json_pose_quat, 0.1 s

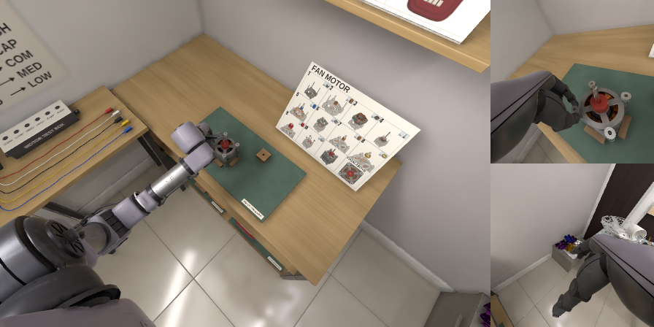R 403 -363 247, 31 13 -94, 39 -92 0, 96, tips 15 -12 123, 26 105 124, 5 106 125, -16 106 122, -40 102 103. L 448 447 102, 11 -17 -98, -58 -81 7, 1, tips 14 -35 123, 22 -59 124, 5 -44 70, -11 -40 62, -27 -38 56. Base. Head 43 63. Camera 206 43 833, 33 31 -89, 68 -73 0
{"right": {"position": [0.403, -0.363, 0.247], "rotation": [0.036, -0.966, -0.193, -0.168], "gripper": 0.096, "thumb": [0.015, -0.012, 0.123], "index": [0.026, 0.105, 0.124], "middle": [0.005, 0.106, 0.125], "ring": [-0.016, 0.106, 0.122], "little": [-0.040, 0.102, 0.103]}, "left": {"position": [0.448, 0.447, 0.102], "rotation": [0.064, 0.949, -0.298, 0.079], "gripper": 0.001, "thumb": [0.014, -0.035, 0.123], "index": [0.022, -0.059, 0.124], "middle": [0.005, -0.044, 0.070], "ring": [-0.011, -0.040, 0.062], "little": [-0.027, -0.038, 0.056]}, "base": [0.000, 0.000, 0.000], "head": [0.754, 1.101]}

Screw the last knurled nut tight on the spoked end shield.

{"right": {"position": [0.403, -0.362, 0.247], "rotation": [0.035, -0.966, -0.193, -0.168]}, "left": {"position": [0.450, 0.448, 0.103], "rotation": [0.083, 0.852, -0.513, 0.066], "gripper": 0.000, "thumb": [0.016, -0.049, 0.118], "index": [0.021, -0.047, 0.120], "middle": [0.005, -0.044, 0.067], "ring": [-0.011, -0.040, 0.059], "little": [-0.027, -0.038, 0.055]}}
